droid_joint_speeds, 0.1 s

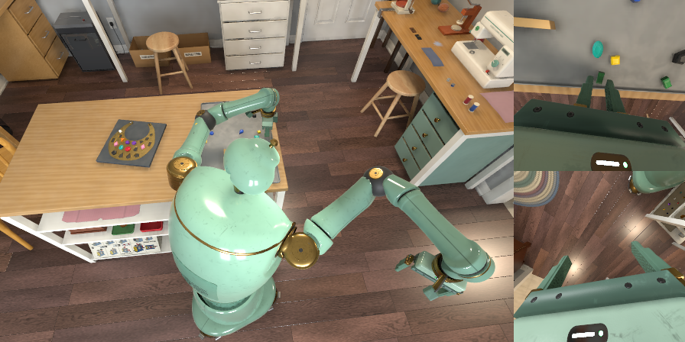R joints 129 13 62 108 15 132 3, 258 -566 193, 0 0 -100, 0 100 0, 110. L joints 96 31 -62 89 132 -141 49, 601 177 39, 1 -1 -100, 85 52 1, 23. Torso joints 146. Base. Camera -139 -261 1009, 45 30 -84, 56 -83 0

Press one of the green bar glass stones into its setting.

[0.00, 0.01, 0.00, 0.00, 0.00, 0.00, 0.00, 0.00, -0.11, 0.00, 0.05, 0.02, -0.13, 0.04, -0.10, 0.79, 0.000, 0.000, 0.000, 0.00]
